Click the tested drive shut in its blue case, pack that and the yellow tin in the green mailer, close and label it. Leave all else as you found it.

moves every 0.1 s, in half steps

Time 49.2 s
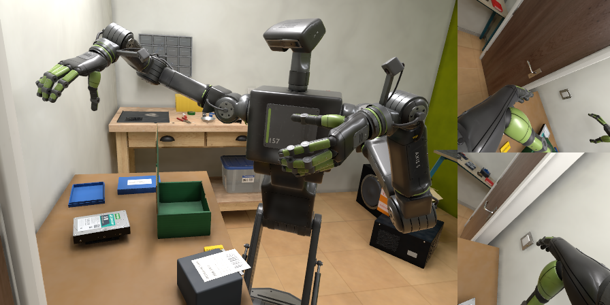C518 R410539439474594477472470409096t515477617i521617618m504617619r487618615l472614595e432525544 L533539396408514537529460587096t515512623i521394624m504394625r487393622l472396602e616590422

R507532504505484505500
R507554506507476506500
R508568508509470506500
R511578513507466504500
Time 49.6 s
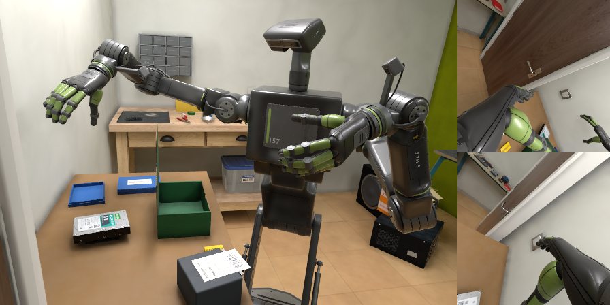C518 R411552440474594477492474404096t515477617i521617618m504617619r487618615l472614595e430535546 L533539396408514537529460587096t515512623i521394624m504394625r487393622l472396602e616590422

R512582517508464502500
R512584519509464496500
R511584523510466490500
R510588527515468487500
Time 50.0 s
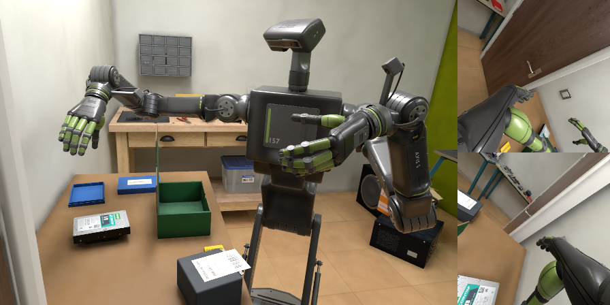C518 R413571444485596478516481403096t515477617i521617618m504617619r487618615l472614595e428558545 L533539396408514537529460587096t515512623i521394624m504394625r487393622l472396602e616590422

R512590529519468488500e504540499
R513590532521472488500e503518503
R513588532521476488500e502514500
R512580529521482490500
